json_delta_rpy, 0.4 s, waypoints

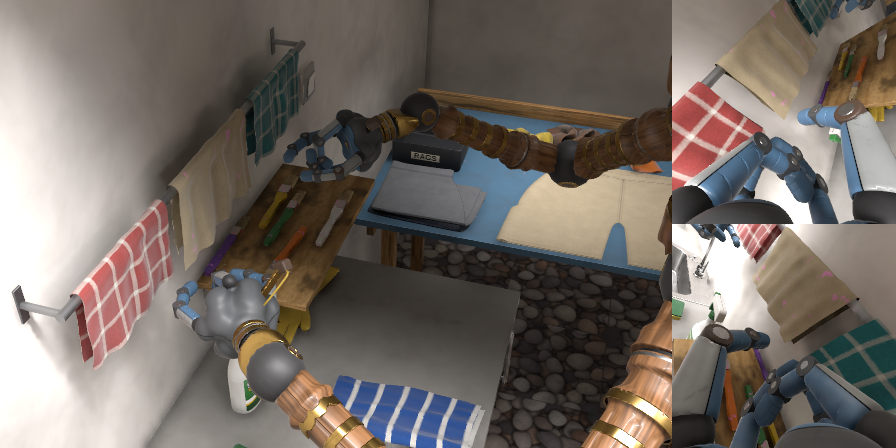R 812 -107 1320, 70 69 -18, 70 -71 0, 55, tips 0 -40 176, -27 0 110, 0 35 179, 15 0 140. L 819 273 1316, 69 -70 -17, -71 -70 0, 54, tips 0 39 176, -27 0 110, 0 -34 179, 12 0 140. Base. Camera 279 1205 2206, 27 -76 -59, -95 -32 -1

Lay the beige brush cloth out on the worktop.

{"right": {"position": {"x": 61.7, "y": 50.9, "z": -23.6}, "thumb": {"thumb_x": 0.0, "thumb_y": -0.1, "thumb_z": 0.0}, "index": {"index_x": 1.1, "index_y": 0.0, "index_z": 3.2}, "middle": {"middle_x": 0.0, "middle_y": 0.1, "middle_z": 0.0}, "ring": {"ring_x": 5.9, "ring_y": 0.0, "ring_z": -10.1}}, "left": {"position": {"x": 62.2, "y": -55.6, "z": -23.6}, "thumb": {"thumb_x": 0.0, "thumb_y": -0.2, "thumb_z": 0.0}, "index": {"index_x": 0.7, "index_y": 0.0, "index_z": 4.2}, "middle": {"middle_x": 0.0, "middle_y": 0.0, "middle_z": -0.2}, "ring": {"ring_x": 5.6, "ring_y": 0.0, "ring_z": -10.6}}, "base": {"forward": 0.1, "left": 0.2, "turn_left": 0.0}}
